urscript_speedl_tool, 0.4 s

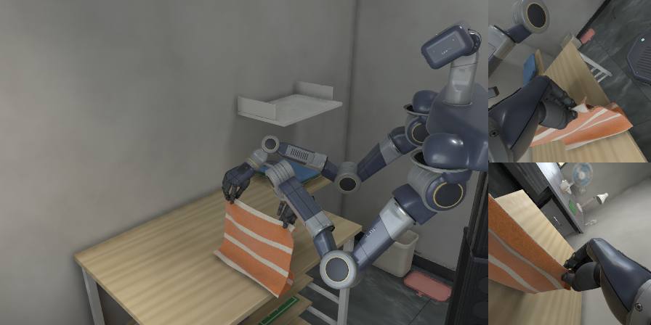R -62 700 1301, -34 94 9, -69 -19 -70, 0, tips 15 36 125, 22 52 126, 2 51 127, -12 47 121, -28 49 109. L 121 701 1129, -25 96 8, -65 -11 -75, 0, tips 15 -37 124, 21 -51 126, 2 -49 126, -13 -47 122, -28 -49 109. Base. Camera 1735, -1 39 92, 100 3 0

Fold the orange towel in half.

speedl(in_tool([0.019, -0.108, 0.062, -0.13, 0.00, 0.04]), a=5) # right
rq_move(255) # right
set_thumb([0.000, 0.000, 0.000]) # right
set_index([0.000, 0.000, 0.000]) # right
set_middle([0.000, 0.000, 0.000]) # right
set_ring([0.000, 0.000, 0.000]) # right
set_little([0.000, 0.000, 0.000]) # right
speedl(in_tool([0.024, -0.103, 0.071, -0.15, -0.01, 0.04]), a=5) # left
rq_move(255) # left
set_thumb([0.000, 0.000, 0.000]) # left
set_index([0.000, 0.000, 0.000]) # left
set_middle([0.000, 0.000, 0.000]) # left
set_ring([0.000, 0.000, 0.000]) # left
set_little([0.000, 0.000, 0.000]) # left
set_base([0.000, 0.000, 0.000])
